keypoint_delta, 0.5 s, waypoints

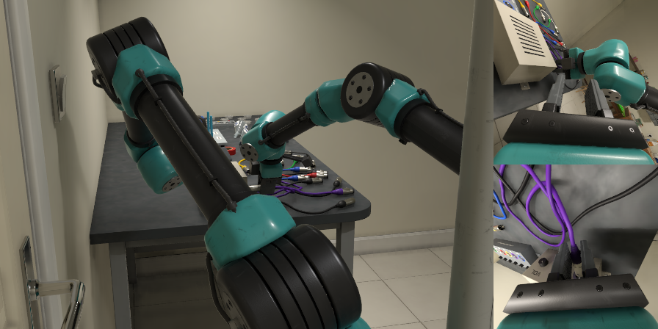R 45 478 1495, -7 91 42, 18 42 -89, 18. L -73 364 1352, 60 10 79, 65 -64 -41, 36. Camera 535, 0 27 96, 100 2 0

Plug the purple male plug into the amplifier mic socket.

R495499499503508485497493517 L500500500500500500500500500
